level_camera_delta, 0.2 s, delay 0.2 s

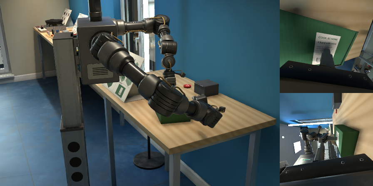R 250 578 1466, -18 1 98, 17 99 2, 13. L 151 646 1659, 5 94 -34, 13 -34 -93, 0. Base. Camera 739, -1 34 94, 100 3 0

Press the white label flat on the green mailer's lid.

R501501500500500500500 L528486503500500500500 B500500500
